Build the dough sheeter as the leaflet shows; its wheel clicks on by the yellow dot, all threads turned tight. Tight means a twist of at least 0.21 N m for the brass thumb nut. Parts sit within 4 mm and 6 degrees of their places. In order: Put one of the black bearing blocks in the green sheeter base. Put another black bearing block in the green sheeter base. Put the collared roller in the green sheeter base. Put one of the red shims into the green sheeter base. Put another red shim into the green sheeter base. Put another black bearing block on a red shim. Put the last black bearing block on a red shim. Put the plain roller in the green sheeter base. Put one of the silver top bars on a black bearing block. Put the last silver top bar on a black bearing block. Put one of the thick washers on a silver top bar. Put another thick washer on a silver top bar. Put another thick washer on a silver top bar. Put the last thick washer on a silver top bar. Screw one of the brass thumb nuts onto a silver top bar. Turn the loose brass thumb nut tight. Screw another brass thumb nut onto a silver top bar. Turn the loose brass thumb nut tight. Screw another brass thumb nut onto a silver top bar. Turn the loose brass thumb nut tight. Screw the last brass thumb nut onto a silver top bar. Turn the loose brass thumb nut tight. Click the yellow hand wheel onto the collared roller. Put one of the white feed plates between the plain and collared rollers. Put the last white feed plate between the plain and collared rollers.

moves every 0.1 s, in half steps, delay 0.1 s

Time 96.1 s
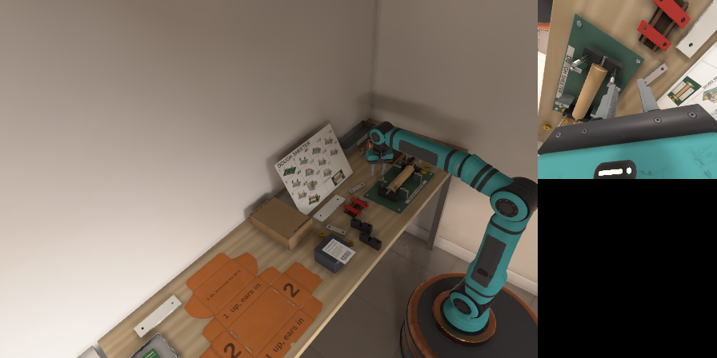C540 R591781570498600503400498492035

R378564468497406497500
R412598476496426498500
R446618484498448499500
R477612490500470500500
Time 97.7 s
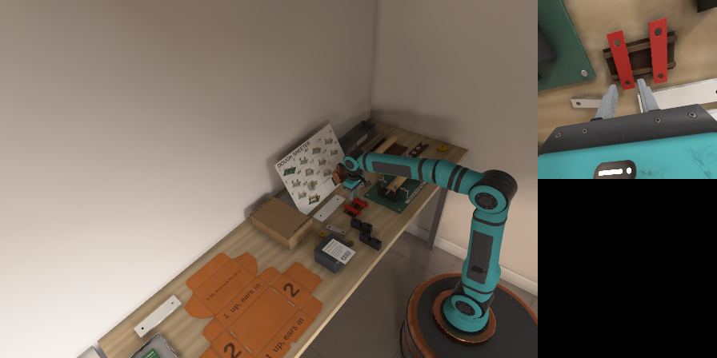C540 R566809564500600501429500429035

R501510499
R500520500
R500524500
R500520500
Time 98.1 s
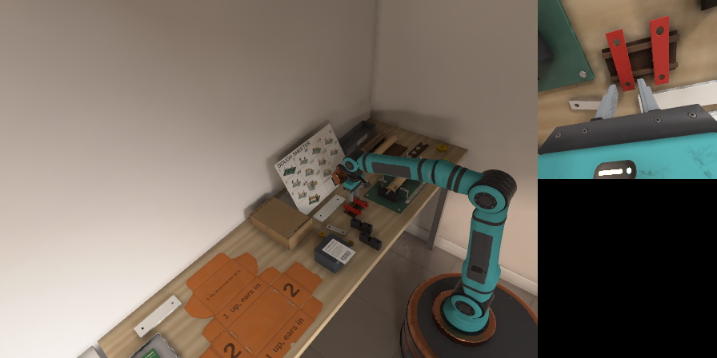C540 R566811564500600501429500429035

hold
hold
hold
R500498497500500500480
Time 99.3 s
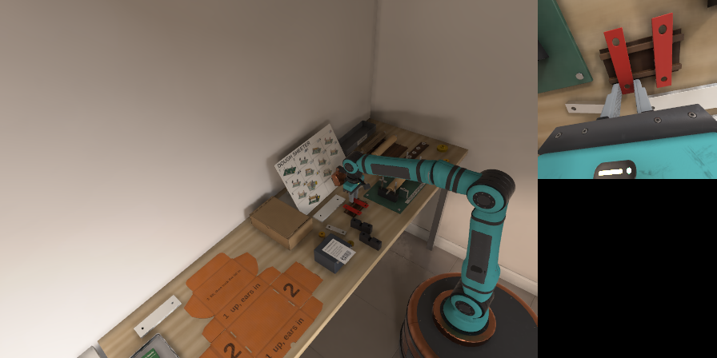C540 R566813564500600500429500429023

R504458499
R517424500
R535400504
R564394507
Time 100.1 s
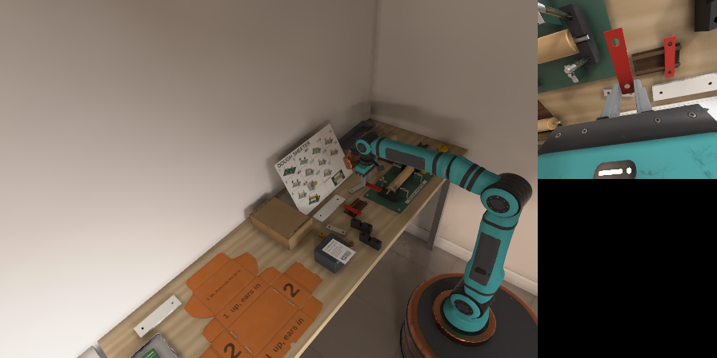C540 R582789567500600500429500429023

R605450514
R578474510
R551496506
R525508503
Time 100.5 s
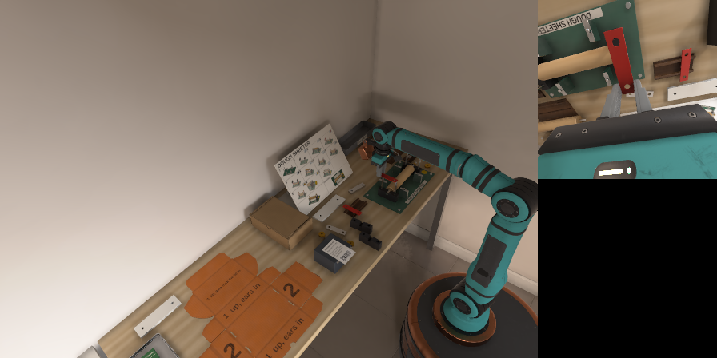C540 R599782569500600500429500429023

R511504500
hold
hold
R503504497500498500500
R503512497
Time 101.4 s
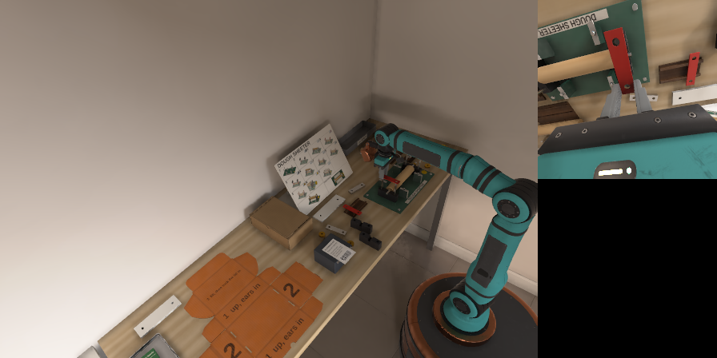C540 R601786570500600500430500429023

R501576499
R503584497
R503570497
R501548499
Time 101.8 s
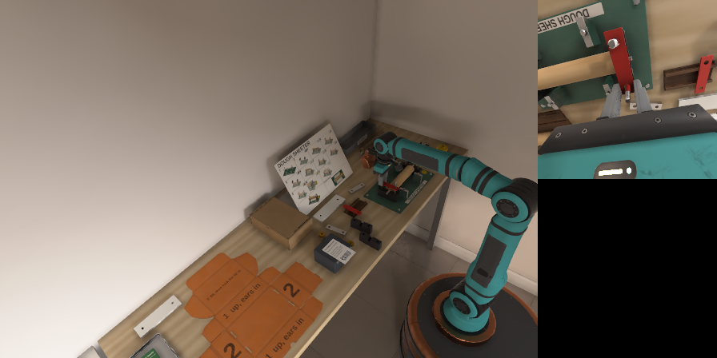C540 R601798570500600500430500429023

R500524497
hold
hold
hold
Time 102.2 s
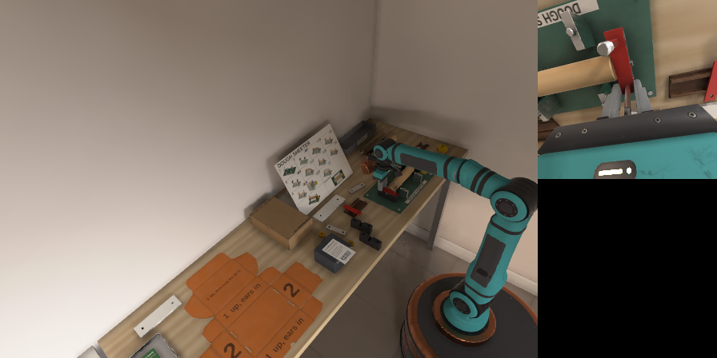C540 R601804570500600500430500429023

R501498499500500500510
R501498499500500500507
R501494499
R501474499
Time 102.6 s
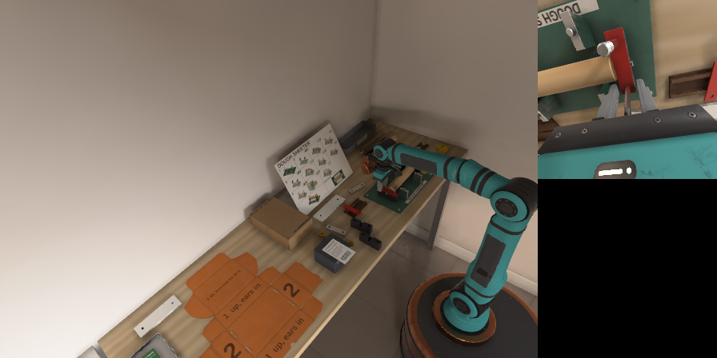C540 R601805570500600500430500429030

R501448499
R500412497
R497384497500500500505
R483378491
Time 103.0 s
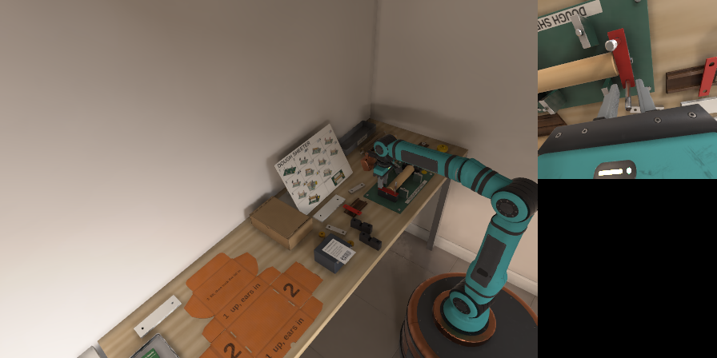C540 R601797570500600500430500429030

R463394483
R431442473
R404490463
R387536457
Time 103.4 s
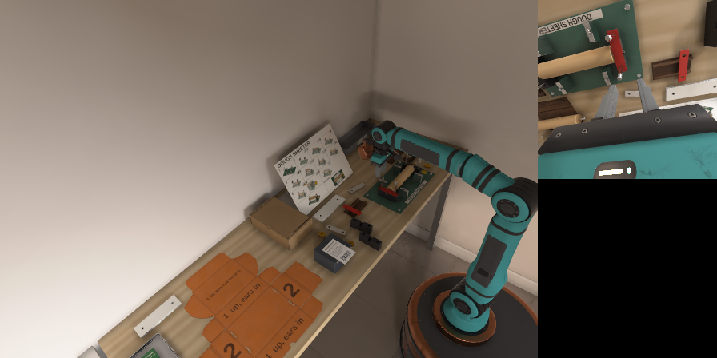C540 R595779568500600500430500429035

R382562454
R380576452
R382582454
R390588457500502503500
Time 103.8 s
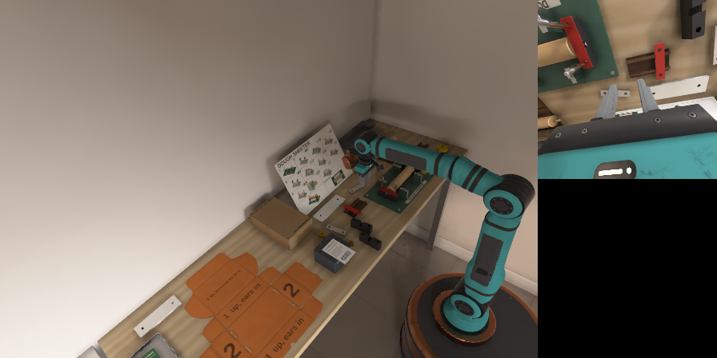C540 R575788560501600500430501429035

R403592461
R429586471
R459570482
R483544492
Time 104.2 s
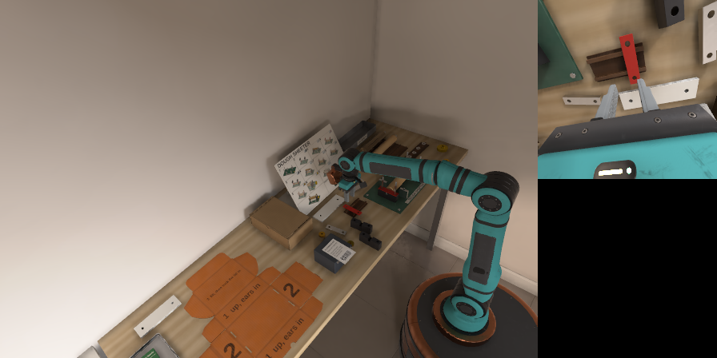C540 R558803554500600500429501429035

hold
hold
hold
hold
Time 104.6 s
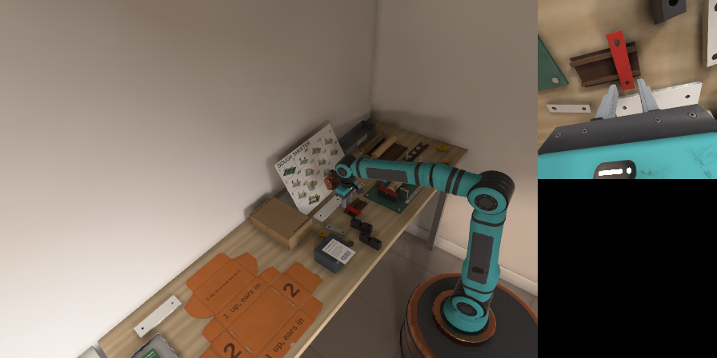C540 R555809553500600500429500429035

R501510499
R500520500
R500524500
R500520500
R501512499
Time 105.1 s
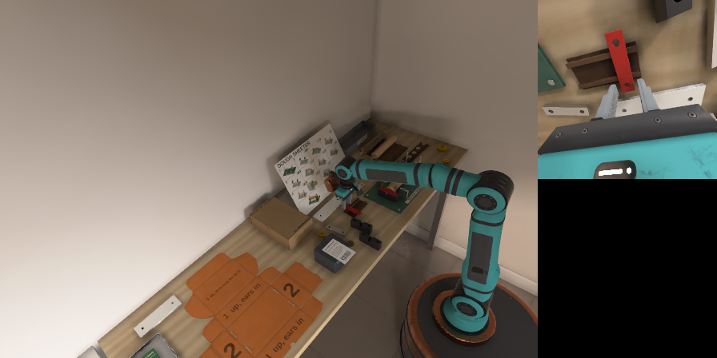C540 R555812553500600500429500429035

hold
hold
hold
R501496499500500500481
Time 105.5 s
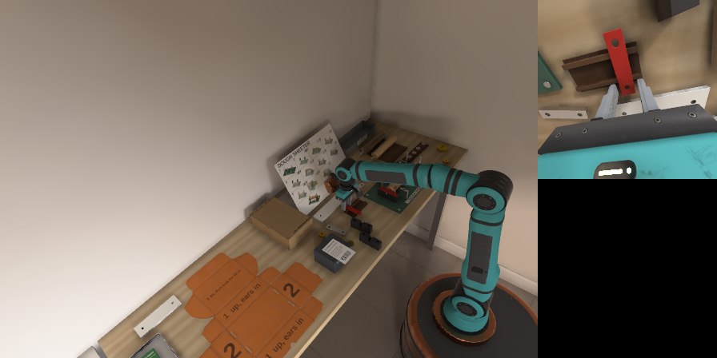C540 R555814553500600500429500429035

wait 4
R501498499500500500492
hold
hold
R501476499
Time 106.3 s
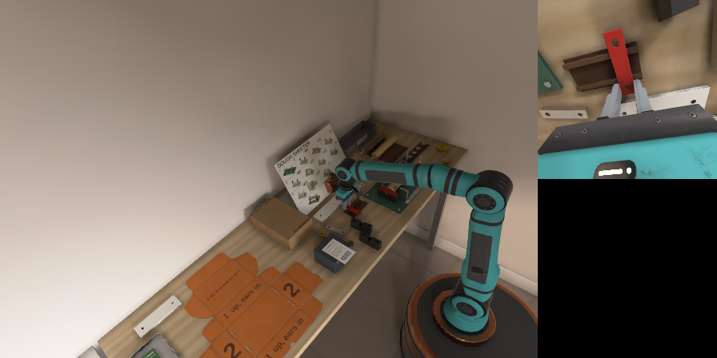C540 R555814553500600500429500429023

R501448499
R504408499
R511380503
R534372520
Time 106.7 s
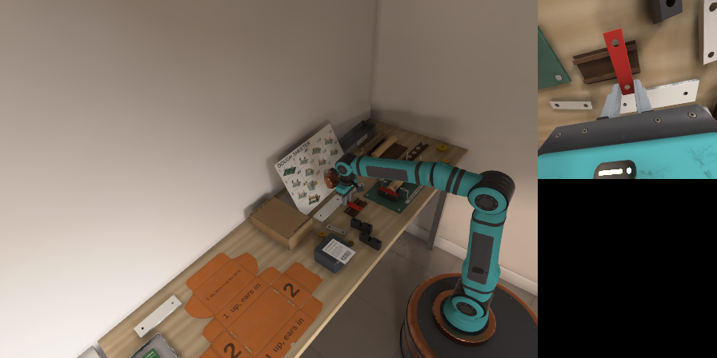C540 R555804553500600500429500429023

R561382538
R592414558
R610446571
R623472578
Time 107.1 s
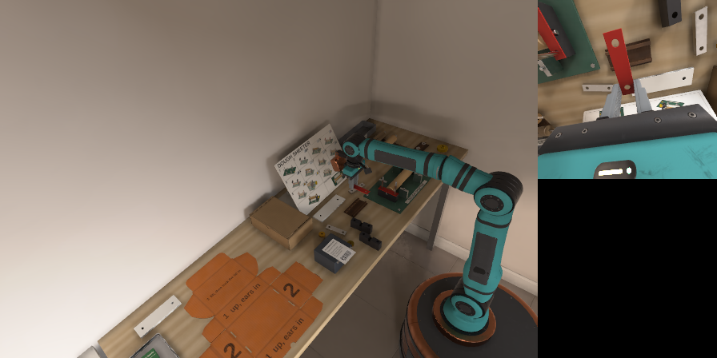C540 R567785561499600500429499429023

R626484581
R627488582
R629490583
R630492582
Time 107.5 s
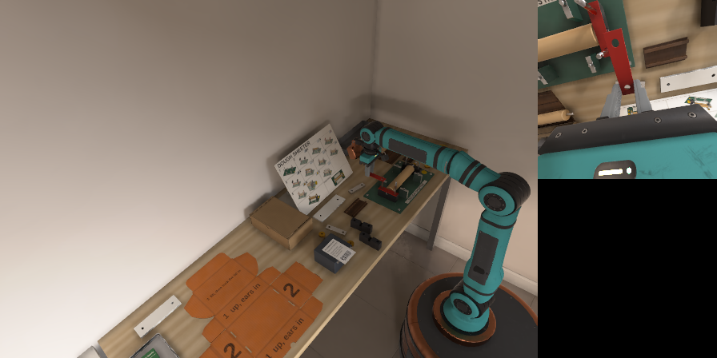C540 R588782575499600499429499429023

R630492582
R629492580
R627492582
R627492582
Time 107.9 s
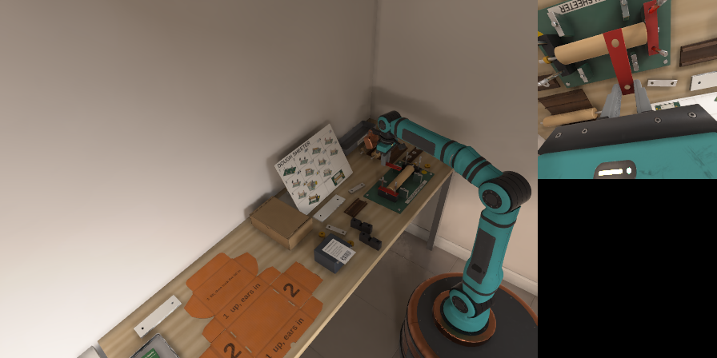C540 R611781590499600499429499429023

R627492582
R626492581
R619494576
R592508558
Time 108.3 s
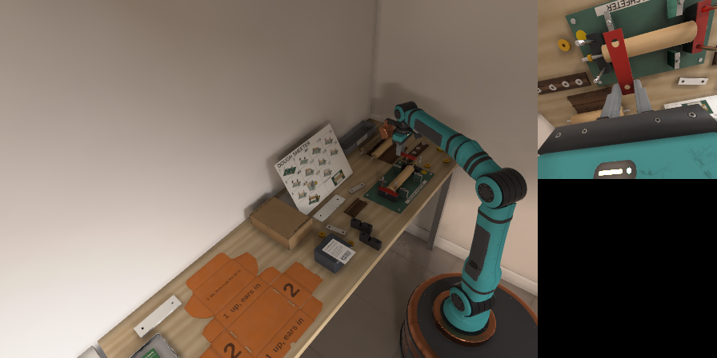C540 R632780604499600499429499429023

R562518537
R531520517
hold
hold
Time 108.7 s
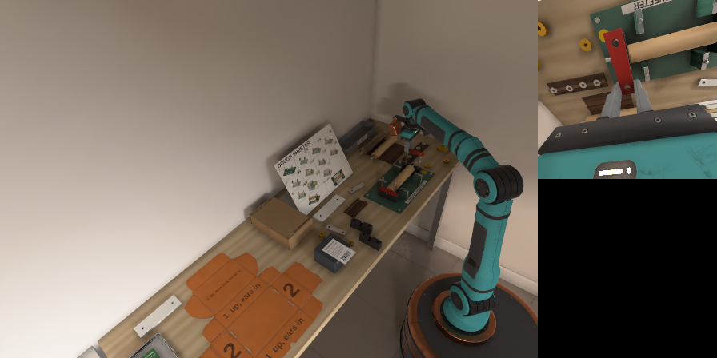C540 R643782611500600500429500429023

hold
R501506499501500504500
R501516499501500507500
R501520499
R501522499500500503500
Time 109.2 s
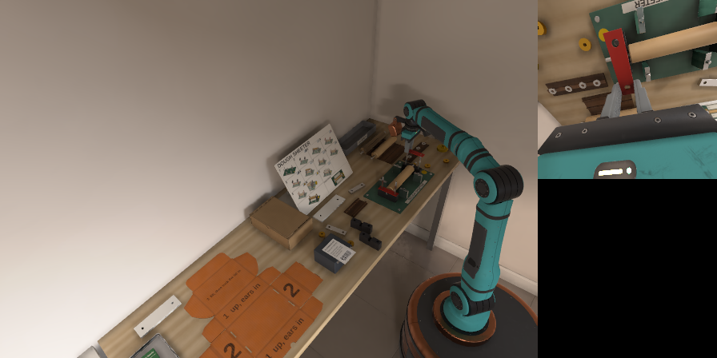C540 R643784611498600500429499429023

R500538497
R500560497
R501582499
R501584499
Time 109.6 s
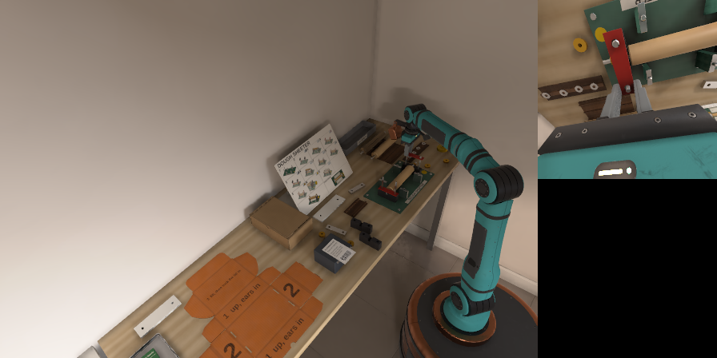C540 R643791611497600500429498429023

R501572499
R501548499
R503522497
hold
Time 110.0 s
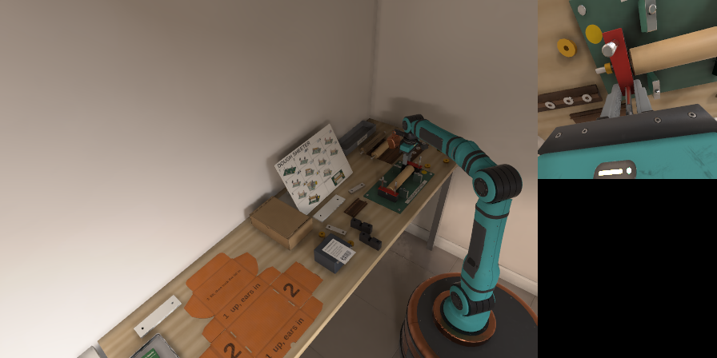C540 R643804611497600500429498429023

hold
R501498499
hold
R501498499500500500500
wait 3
